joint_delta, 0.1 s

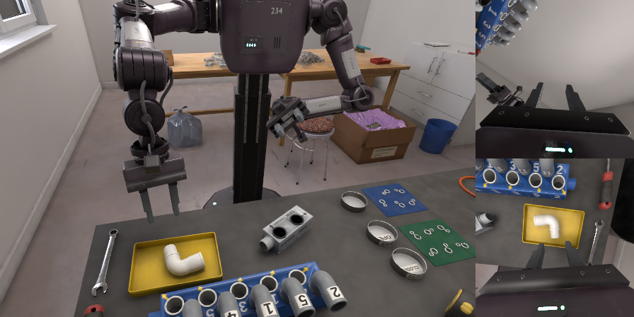R joints 92 29 -102 49 -71 8 91, 678 -272 133, 19 7 -98, 35 -94 0, 42. L joints 24 27 -79 112 69 -14 145, 522 15 254, 96 -16 22, -4 73 69, 45. Torso joints 742. Camera 1102 -152 543, -83 6 -55, 6 100 2

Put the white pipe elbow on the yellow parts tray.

done
